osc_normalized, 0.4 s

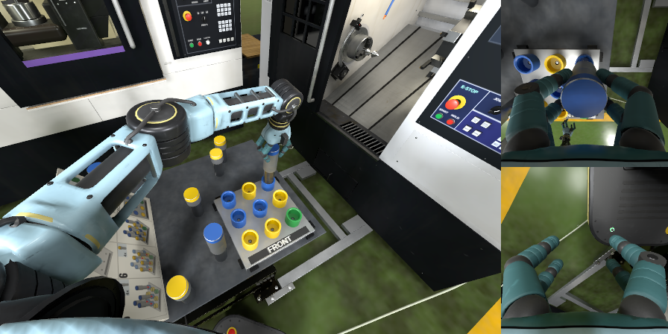R 87 -234 508, 0 0 -100, 0 100 0, 63, tips 19 -40 131, 19 40 131, -19 40 131, -19 -40 131. L 615 99 1025, 9 10 -99, 70 -71 -1, 28, tips 19 22 130, 19 -23 131, -19 -24 131, -19 23 131. Base. Head 17 49. Camera 130 23 1508, 63 20 -75, 30 -96 0

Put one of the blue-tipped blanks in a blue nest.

[0.000, 0.000, 0.000, 0.000, 0.000, 0.000, -0.13, 0.000, 0.000, 0.000, 0.000, 0.000, 0.000, 0.000, 0.000, 0.000, 0.000, 0.000, 0.000, 0.000, 0.000, -0.076, 0.000, 0.000, 0.000, 0.76, 0.000, 0.000, 0.000, 0.000, 0.000, 0.000, 0.000, 0.000, 0.000, 0.000, 0.000, 0.000, 0.000, 0.000, 0.000, 0.000, 0.000]
